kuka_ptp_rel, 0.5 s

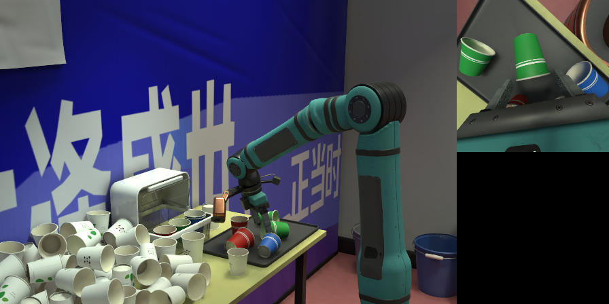R joints 27 1 119 -18 66 -63, 509 -296 780, -22 -21 -95, -71 70 0, 85. Camera -174 1451 1462, 41 -88 -23, -91 -42 0

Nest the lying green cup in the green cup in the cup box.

PTP_REL {A1 0.07, A2 0.35, A3 0.57, A4 -0.14, A5 -0.90, A6 0.26}
